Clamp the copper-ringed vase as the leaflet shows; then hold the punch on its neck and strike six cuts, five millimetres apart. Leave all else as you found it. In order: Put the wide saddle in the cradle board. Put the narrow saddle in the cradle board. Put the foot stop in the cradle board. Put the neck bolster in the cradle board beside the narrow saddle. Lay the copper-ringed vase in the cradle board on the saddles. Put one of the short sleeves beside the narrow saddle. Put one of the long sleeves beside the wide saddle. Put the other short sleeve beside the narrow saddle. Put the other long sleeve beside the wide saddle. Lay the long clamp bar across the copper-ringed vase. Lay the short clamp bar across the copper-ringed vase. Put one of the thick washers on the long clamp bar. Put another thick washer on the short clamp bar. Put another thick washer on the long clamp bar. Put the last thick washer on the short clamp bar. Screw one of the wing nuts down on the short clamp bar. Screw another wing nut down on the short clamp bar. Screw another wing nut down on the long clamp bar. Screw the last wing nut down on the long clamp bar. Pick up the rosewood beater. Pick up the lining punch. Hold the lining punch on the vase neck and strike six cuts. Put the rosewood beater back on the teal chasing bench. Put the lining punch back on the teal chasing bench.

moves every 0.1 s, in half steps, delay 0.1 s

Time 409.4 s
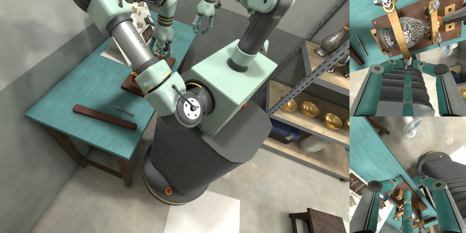C556 R557621479500600500510500400028t500478647i519511647m481511647e624580484 L506625419500600500502500600028t500522646i519489647m481489647e460548368

L501498498500350500500
L501498496500350500500e504492499
L499498496500350500500
L499498496500350500500
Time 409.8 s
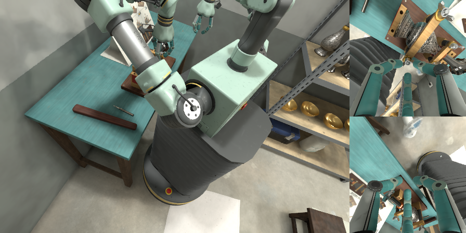C556 R557621479500600500510500400028t500478647i519511647m481511647e624580484 L506625419500600500424500565028t500522646i519489647m481489647e461548368

L499498496500348500500
L501498498502348501500
L501498498500356500500
L501498498500398500500
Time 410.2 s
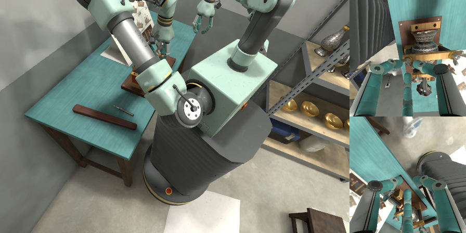C556 R557621479500600500510500400028t500478647i519511647m481511647e624580484 L505625419500600500401500483028t500522646i519489647m481489647e462546368

L501498496500446500500
hold
hold
hold
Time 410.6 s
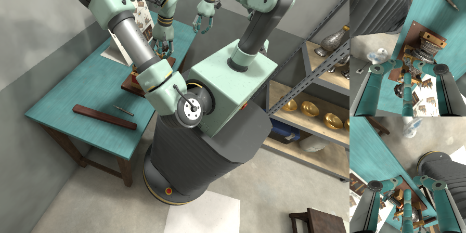C556 R557621479500600500510500400028t500478647i519511647m481511647e624580484 L505625419500600500419500442028t500522646i519489647m481489647e462545368

L501516498500510500500
L501532498500518500500
L501540496500518500500
L501530498t500497501i496502500m504502500
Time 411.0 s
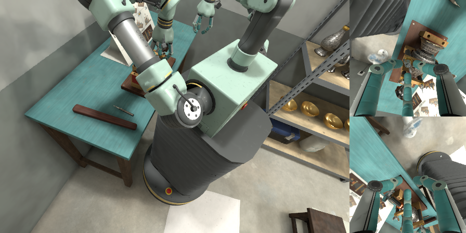C556 R557621479500600500510500400028t500478647i519511647m481511647e624580484 L506629419500600500415500447028t500522646i519489647m481489647e462547368

L499516498t500496501i495503500m505503500
L499506496500502500500t500495500
Lt500494500i495503500m505503500
L499498496500506500500t500494500i499500500m505503500
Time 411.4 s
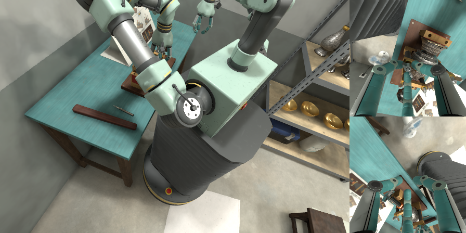C556 R557621479500600500510500400028t500478647i519511647m481511647e624580484 L506632419500600500414500449019t500517647i515491647m485491647e461549370

L499498498500522500500t500495500m505503500
L499498498500546500500t500498499i497503499m503502499
L501498498500584500500t500493496i490508494m508506494
L501500496500616500500t500489493i484512490m514509490
